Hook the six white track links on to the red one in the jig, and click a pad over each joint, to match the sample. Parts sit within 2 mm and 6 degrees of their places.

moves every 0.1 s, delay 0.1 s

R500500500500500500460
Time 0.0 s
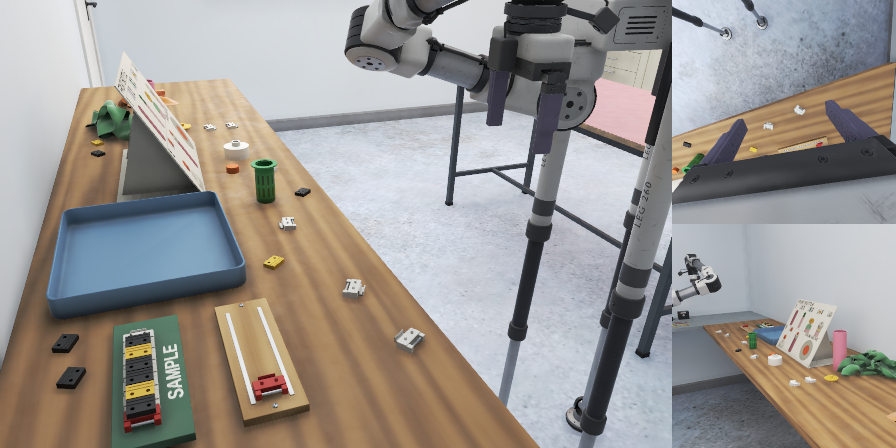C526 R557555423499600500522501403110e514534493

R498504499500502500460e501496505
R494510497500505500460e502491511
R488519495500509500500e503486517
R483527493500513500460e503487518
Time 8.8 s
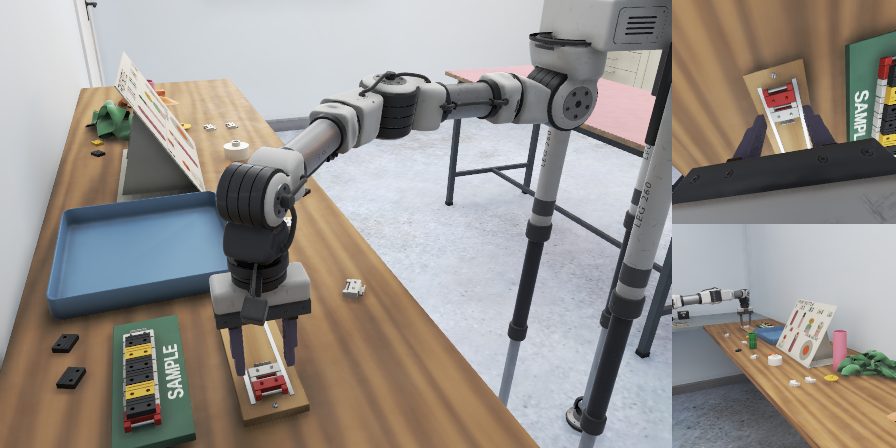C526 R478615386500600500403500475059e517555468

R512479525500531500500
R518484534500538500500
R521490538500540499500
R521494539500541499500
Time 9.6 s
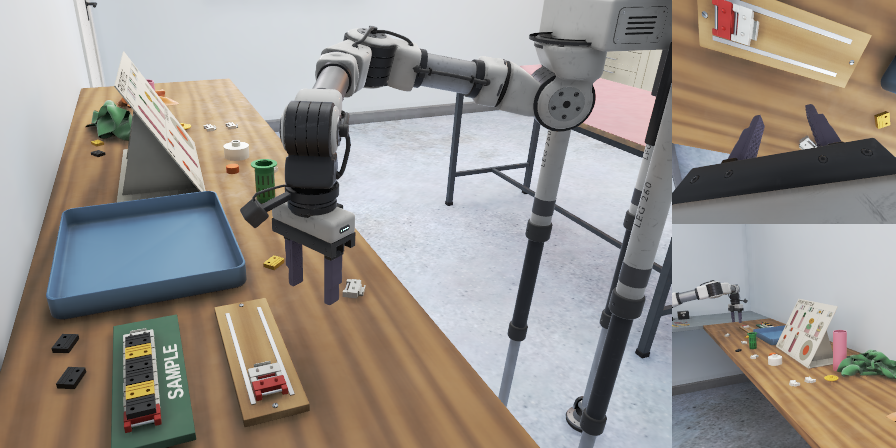C526 R494608416499600500436500577059e511543505

R521500539500541499500
R521500538500541499500
R519501535500537499500
R516504530500532499500
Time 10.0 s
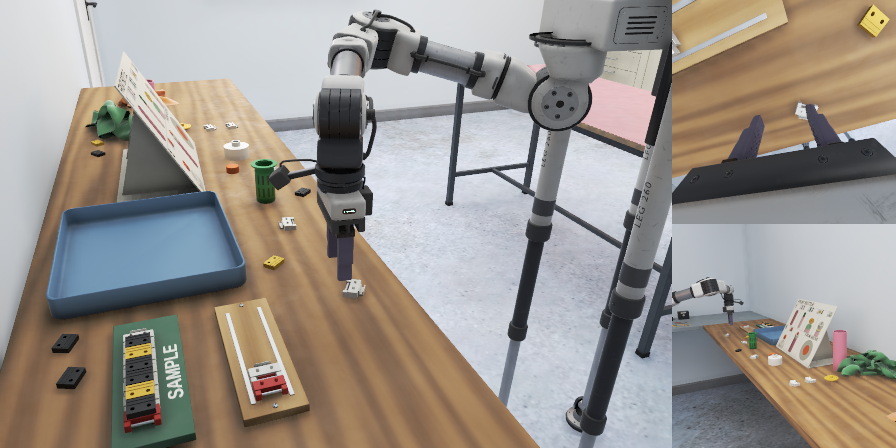C526 R502608433500600500490500600059e514537522

R512507523500525499500
R508510515501518499500
R504510508501510500500
R502509502500504500500
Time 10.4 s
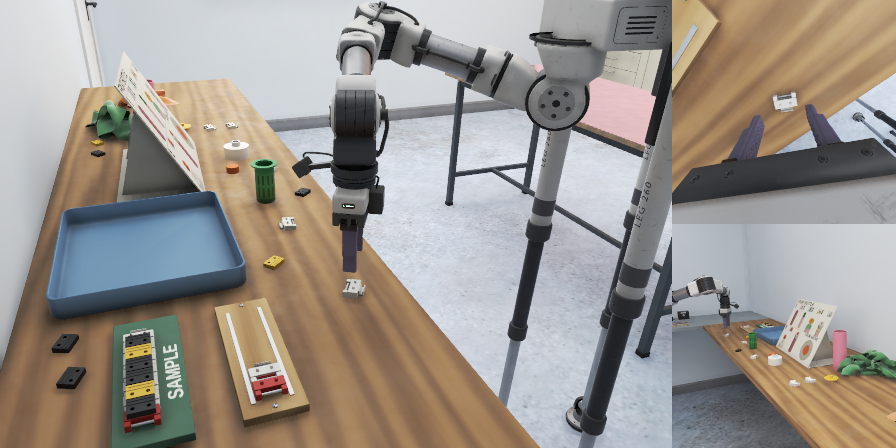C526 R506612440500600500519500598059e516536528

R500506500
R500504500
hold
hold
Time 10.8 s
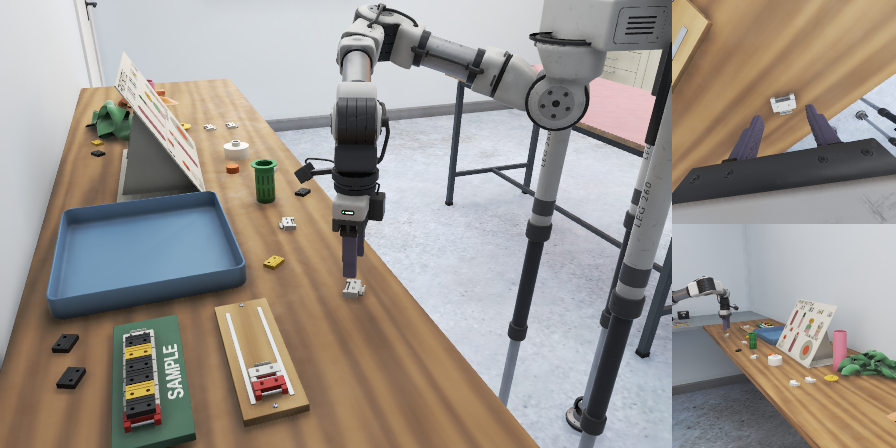C526 R506613440500600500520500598059e516537528

hold
R500507500
R500514500
R501517500
R500516499
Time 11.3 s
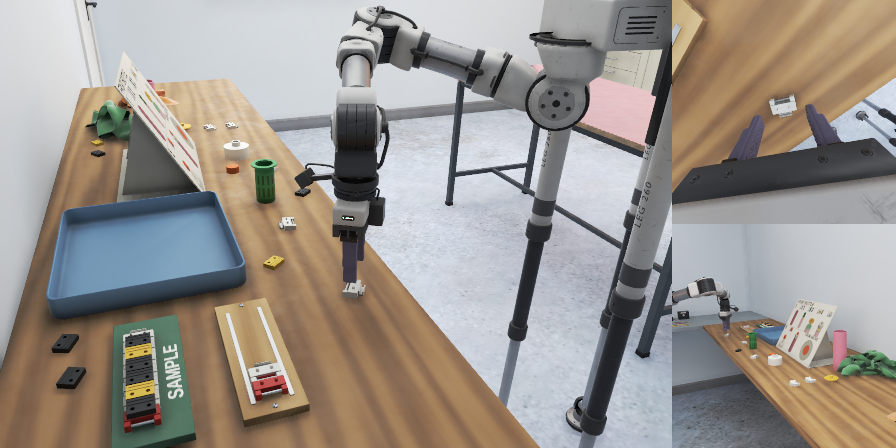C526 R506617440500600500520500598059e515539528

R500515500
R500512500
R500508500
R500504500
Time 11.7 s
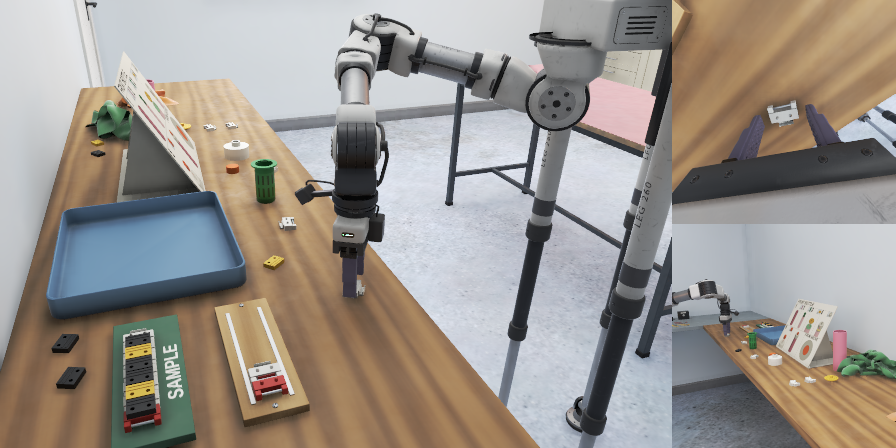C526 R506624440500600500520500598059e514542527

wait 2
R500500500
hold
R500500500500500500460
R500500500500500500460
R500500500500500500460
